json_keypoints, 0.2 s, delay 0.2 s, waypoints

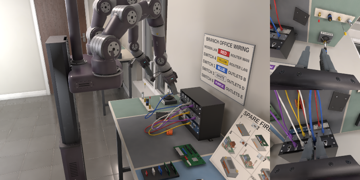R 464 -23 238, 38 -1 -92, 1 100 -1, 12. L 400 236 278, 49 -1 -87, 0 100 0, 32. Base. Camera -53 -1114 735, 23 90 -38, 97 -26 -2
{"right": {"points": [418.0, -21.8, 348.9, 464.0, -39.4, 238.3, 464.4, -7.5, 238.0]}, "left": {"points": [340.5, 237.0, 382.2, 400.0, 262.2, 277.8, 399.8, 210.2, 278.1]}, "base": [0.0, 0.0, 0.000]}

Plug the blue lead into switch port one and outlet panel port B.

{"right": {"points": [432.8, -19.0, 318.6, 479.0, -30.4, 208.1, 479.3, -10.4, 207.9]}, "left": {"points": [340.0, 239.8, 383.2, 399.2, 265.6, 278.8, 399.1, 213.7, 278.8]}, "base": [-0.3, -0.1, 0.000]}
